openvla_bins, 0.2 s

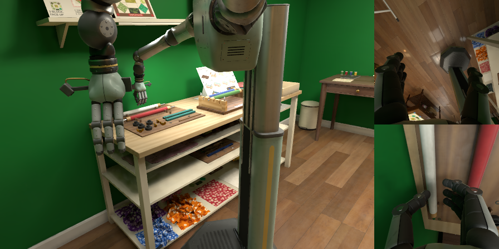R -336 -160 1685, -9 89 44, 70 37 -61, 25, tips 0 -22 145, 23 21 147, 0 21 147, -23 21 147. L -173 22 578, 5 94 34, -15 -33 93, 126, tips 0 76 145, 23 -74 147, 0 -74 147, -23 -74 147. Base. Camera 503, -5 -94 -34

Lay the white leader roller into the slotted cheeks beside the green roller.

126 132 138 128 132 127 75 128 128 128 128 128 128 128 128 128 128 128 128 128 128 128 128 128 128 255 128 128 128 128 128 128 128 128 128 128 128 128 128 128 128
